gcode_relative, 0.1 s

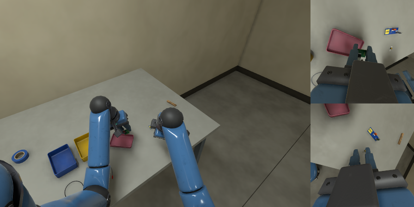R 575 168 124, 42 32 -85, 88 8 46, 19. L 566 328 81, 34 -19 -92, 45 -83 34, 24. Camera 110 26 711, 71 24 -66, 31 -95 0

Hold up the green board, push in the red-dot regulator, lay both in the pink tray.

T2 G91 G1 X-5.5 Y5.5 Z-4.1 A5.8 B0.9 C-3.8 S0.0
